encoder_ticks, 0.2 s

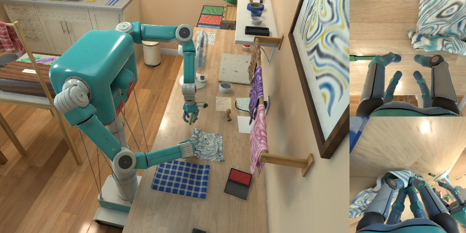R joints 34 17 -41 66 77 -60 -68, 459 -29 946, -1 71 -71, 0 71 71, 0, tips 0 -8 125, 7 0 126, 0 4 127, -6 0 128. L joints 89 32 -120 94 -98 42 40, 436 148 987, 9 0 -100, 72 -69 7, 40, tips 0 26 123, 27 0 123, 0 -27 123, -27 0 123. Torso joints 679. Base. Camera 582 -909 2011, -16 71 -69, 98 22 -1
2433,2243,1576,2804,2921,1371,1280,0,0,-8,125,7,0,126,0,4,127,-6,0,128,3056,2410,682,3118,937,2525,2506,40,0,26,123,27,0,123,0,-27,123,-27,0,123,679,0,0,2048

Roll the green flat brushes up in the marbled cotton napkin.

2432,2244,1576,2806,2920,1371,1280,0,0,8,116,-16,0,112,0,-20,112,20,0,113,3056,2410,682,3118,937,2525,2506,40,0,26,123,27,0,123,0,-27,123,-27,0,123,679,0,0,2048
